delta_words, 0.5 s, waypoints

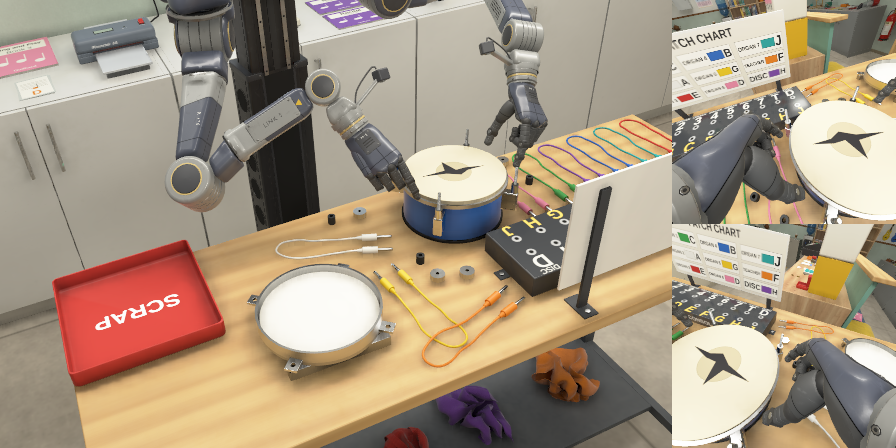R 86 750 1121, 41 89 18, 41 0 -91, 57, tips 15 -3 125, 15 95 125, 6 44 74, -10 40 65, -21 39 59. L 297 750 1218, -42 89 -18, -41 0 91, 57, tips 15 2 124, 15 -96 125, 6 -44 74, -10 -40 66, -21 -39 59. Base. Camera 866, -4 60 80, 100 6 0

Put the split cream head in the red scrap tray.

R right 6 down 29 away 3 close 2t500501500i500499500m500500500r500501500l500500500 L left 6 down 29 near 2 tipaway 0 close 2t500499500i500501500m500500500r500500500l500500500
